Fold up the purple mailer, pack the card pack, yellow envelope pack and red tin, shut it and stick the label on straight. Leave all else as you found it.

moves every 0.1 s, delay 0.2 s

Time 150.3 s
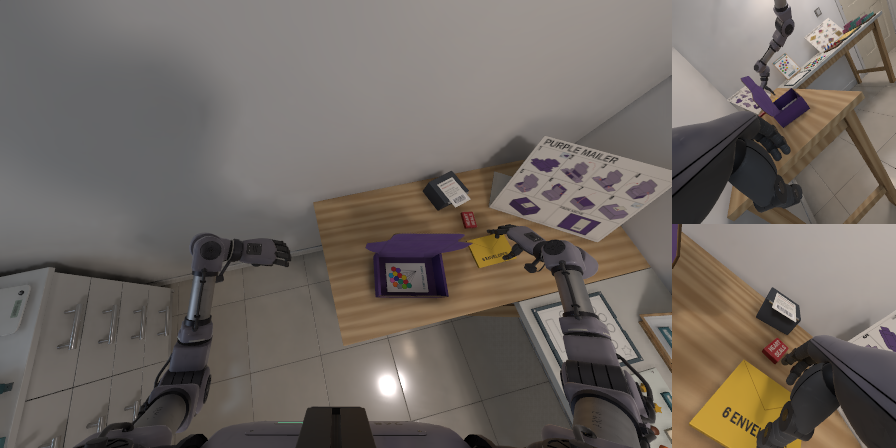C568 R650697311499600504476496597076t515497625i526602626m505573625r486582622l467571610e621622220 L453683292526597500404526498042t515481625i523425626m505425625r487425622l466424609e417647215 E500569

Rt500504500m500495500r500495500l501495500
Rt500504500m500495500r500495500l501494500
Rt500504500m500495500r501494500l501494500
Rt500504500m500495500r501494500l501494500
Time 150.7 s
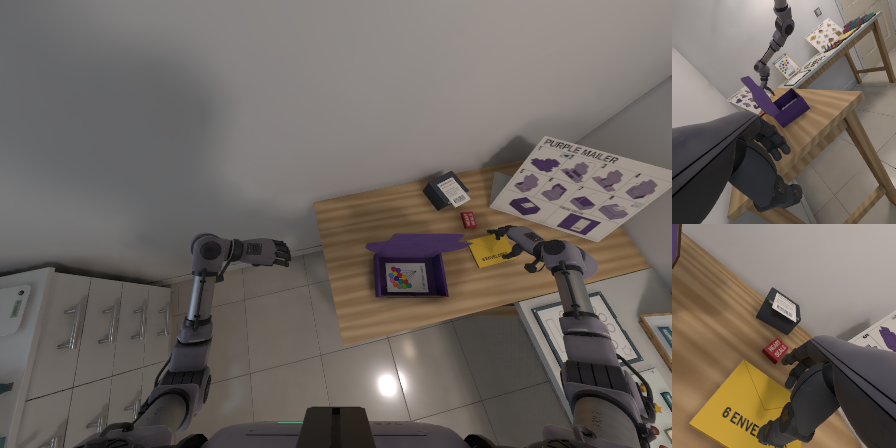C568 R650697311499600504476496597069t515502625i526602626m505568625r487576622l468566610e621622220 L453683292526597500404526498042t515481625i523425626m505425625r487425622l466424609e417647215 E500569

Rt500504500m500495500r501494500l501494500
Rt500505500m500495500r501494500l501494500
Rt500505500m500494500r501494500l501494500
Rt499505500m500494500r501494500l501495500
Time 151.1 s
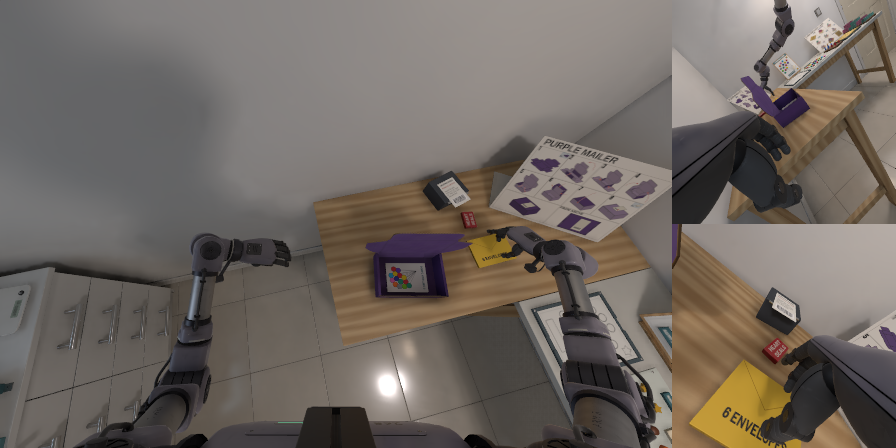C568 R650697311499600504476496597060t515507625i526602626m505561626r487568622l470558610e621622220 L453683292526597500404526498042t515481625i523425626m505425625r487425622l466424609e417647215 E500569

Rt499506500m500494500r501494500
Rt500507500m500494500r501494499
Rt500507500r501494499
Rt500507500r501494500
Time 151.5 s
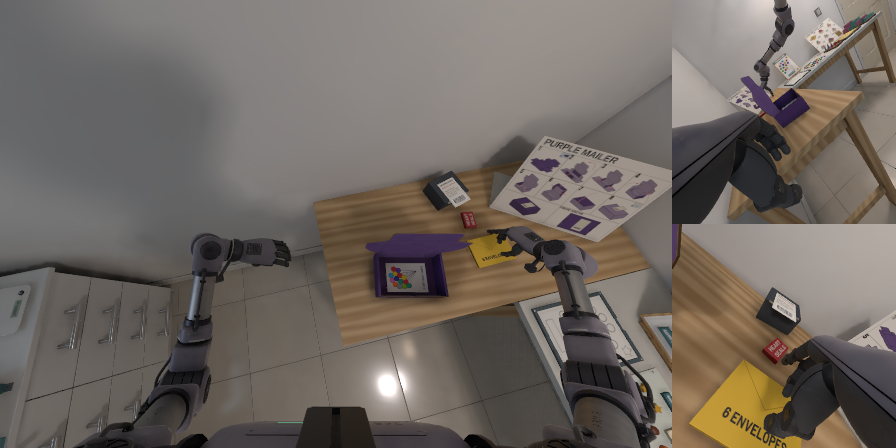C568 R650697311499600504476496597050t515513625i526602626m505554626r488561622l471552610e621622220 L453683292526597500404526498042t515481625i523425626m505425625r487425622l466424609e417647215 E500569

Rt500507500
Rt500507500r500495500
Rt500507500
Rt500507500
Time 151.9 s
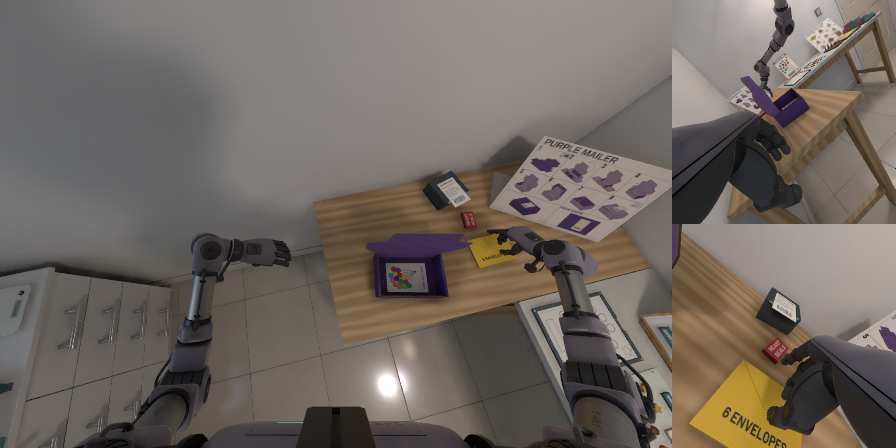C568 R650697311499600504476496597039t515523625i526602626m505551626r489553622l471552610e621622220 L453683292526597500404526498042t515481625i523425626m505425625r487425622l466424609e417647215 E500569

Rt500507500
Rt500506500
Rt500506500
Rt500506500
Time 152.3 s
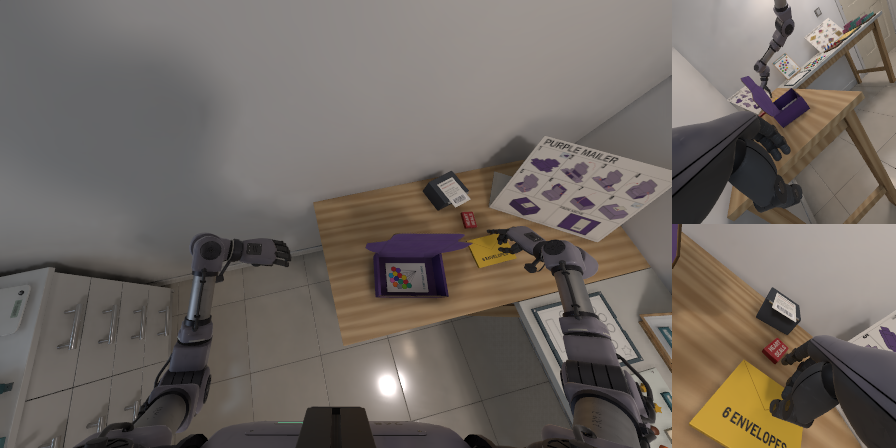C568 R650697311499600504476496597031t515531625i526602626m505551626r489551622l471552610e621622220 L453683292526597500404526498042t515481625i523425626m505425625r487425622l466424609e417647215 E500569

Rt500506500
Rt500506500
Rt500506500
Rt500505498i500498500m500498499r499515501l497514500
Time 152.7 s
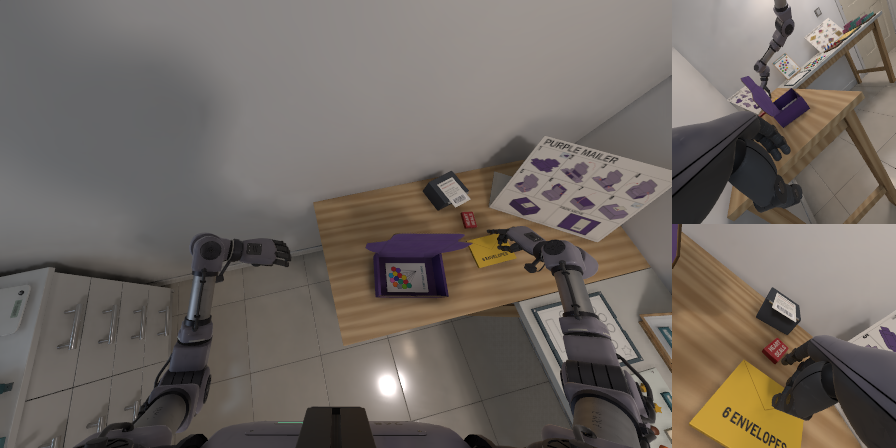C568 R650697311499600504476496597024t515538625i526602626m505551626r489551622l471552610e621622220 L453683292526597500404526498042t515481625i523425626m505425625r487425622l466424609e417647215 E500569

Rt501511495i500494501m500497498r498519500l496519500
Rt500502500i500500499m500499500r500496500l501497499
Ri500503498r501494499l502492499
Ri500505498r500494499l501493499
